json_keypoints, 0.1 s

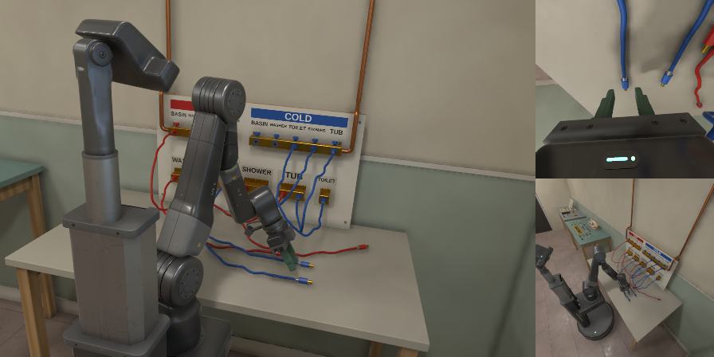R 391 -248 866, 1 -50 -87, 100 2 0, 36. Base. Camera -701 -380 1531, 92 19 -34, 23 -97 6
{"arm": {"points": [389.7, -188.4, 969.7, 363.0, -249.0, 865.7, 419.3, -248.0, 865.9]}, "base": [0.0, 0.0, 0.000]}

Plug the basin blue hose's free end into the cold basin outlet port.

{"arm": {"points": [389.4, -190.8, 967.3, 362.8, -251.4, 863.3, 419.1, -250.4, 863.5]}, "base": [0.2, 0.0, 0.000]}
